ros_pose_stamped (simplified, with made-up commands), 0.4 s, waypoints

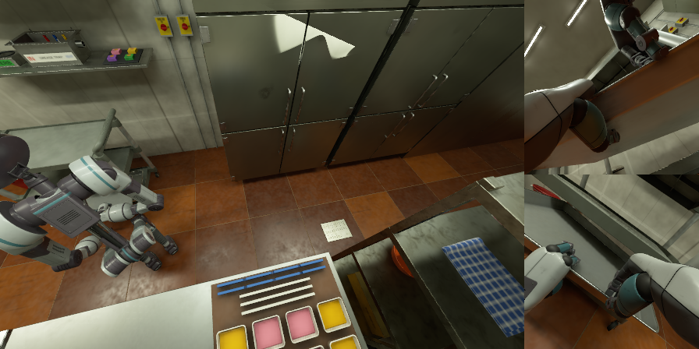R 473 27 399, 21 -8 -98, 89 -41 22, 0, tips 21 47 152, 30 69 155, 6 68 154. L 604 116 380, 90 -43 -11, -9 6 -99, 0, tips 20 -31 152, 29 -47 148, 6 -50 149. Base. Camera -967 -347 1941, 35 -45 -82, -77 -64 3
right_pose: {position: {x: 0.4729, y: 0.0273, z: 0.3990}, orientation: {x: 0.836, y: 0.538, z: 0.065, w: 0.090}}
right_gripper: {position: 0.0004}
right_thumb: {thumb_x: 0.0212, thumb_y: 0.0473, thumb_z: 0.1522}
right_index: {index_x: 0.0301, index_y: 0.0686, index_z: 0.1546}
right_middle: {middle_x: 0.0060, middle_y: 0.0677, middle_z: 0.1539}
left_pose: {position: {x: 0.6045, y: 0.1165, z: 0.3802}, orientation: {x: -0.391, y: 0.634, z: -0.561, w: 0.361}}
left_gripper: {position: 0.0000}
left_thumb: {thumb_x: 0.0196, thumb_y: -0.0312, thumb_z: 0.1524}
left_index: {index_x: 0.0288, index_y: -0.0469, index_z: 0.1482}
left_middle: {middle_x: 0.0064, middle_y: -0.0501, middle_z: 0.1490}
base: {forward: 0.0000, left: 0.0000, turn_left: 0.000}

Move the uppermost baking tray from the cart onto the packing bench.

right_pose: {position: {x: 0.4741, y: 0.0273, z: 0.3989}, orientation: {x: 0.835, y: 0.539, z: 0.065, w: 0.091}}
right_gripper: {position: 0.0000}
right_thumb: {thumb_x: 0.0261, thumb_y: 0.0851, thumb_z: 0.1338}
right_index: {index_x: 0.0285, index_y: 0.0386, index_z: 0.1390}
right_middle: {middle_x: 0.0068, middle_y: 0.0543, middle_z: 0.1468}
left_pose: {position: {x: 0.6037, y: 0.1157, z: 0.3834}, orientation: {x: -0.383, y: 0.625, z: -0.573, w: 0.366}}
left_thumb: {thumb_x: 0.0276, thumb_y: -0.0732, thumb_z: 0.1354}
left_index: {index_x: 0.0278, index_y: -0.0329, index_z: 0.1392}
left_middle: {middle_x: 0.0075, middle_y: -0.0477, middle_z: 0.1475}
base: {forward: -0.0016, left: -0.0011, turn_left: 0.006}
